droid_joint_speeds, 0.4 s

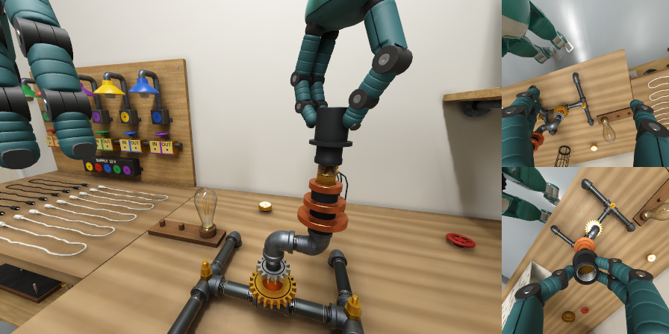R joints 99 55 -64 106 -76 99 -128, 410 -114 310, 0 0 -100, 93 38 0, 26, tips 0 -22 145, 12 21 146, -12 21 146. L joints 96 64 -62 121 108 -96 -50, 352 146 300, 0 0 -100, 64 77 0, 126, tips 0 76 145, 12 -74 147, -12 -74 147. Torso joints 486. Base. Head -4 16. Camera 201 -7 311, 96 -7 -28, -7 -100 0

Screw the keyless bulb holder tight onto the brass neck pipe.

[0.12, 0.03, -0.18, -0.02, 0.08, -0.11, 1.90, 0.91, 0.000, 0.000, 0.000, 0.000, 0.000, 0.000, 0.000, 0.000, 0.000, -0.01, 0.00, 0.00, 0.00, 0.00, 0.00, 0.00, 0.00, 0.000, 0.000, 0.000, 0.000, 0.000, 0.000, 0.000, 0.000, 0.000, 0.001, 0.000, 0.000, 0.000, 0.00, 0.00]
